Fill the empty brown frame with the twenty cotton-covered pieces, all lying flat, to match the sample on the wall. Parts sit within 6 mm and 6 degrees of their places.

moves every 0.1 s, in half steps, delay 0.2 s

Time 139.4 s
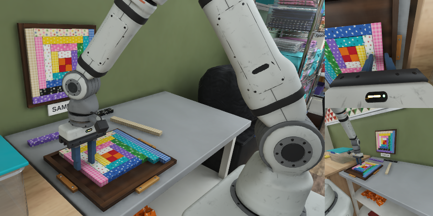C521 R457602391501600500437501423033e514471376

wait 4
R500486502500498500540
R500474508500494500540
R497466530500480500540
R493470556500466500540
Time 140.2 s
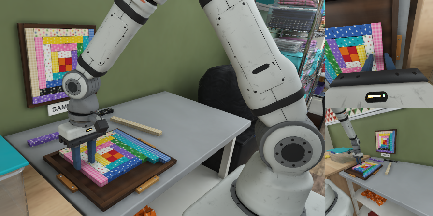C521 R457599392501600500438501422039e516470376

R488478584500452500534
R487486604500444500500
R487492616500442500500
R485496622502442500500
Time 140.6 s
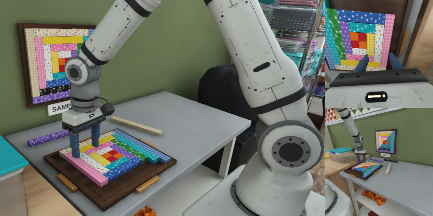C521 R455595404501600500459500409070e517471383

R485500622502442500500
R485500624502442500500
R483500623500442500500
R483500623500442500500
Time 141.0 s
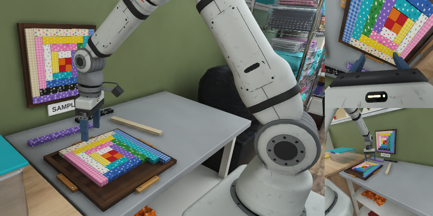C521 R452594428500600500499500400082e514477395

R485504622502442500500
R485506622502442500500
R485514616502440500500
R485520605502442500500
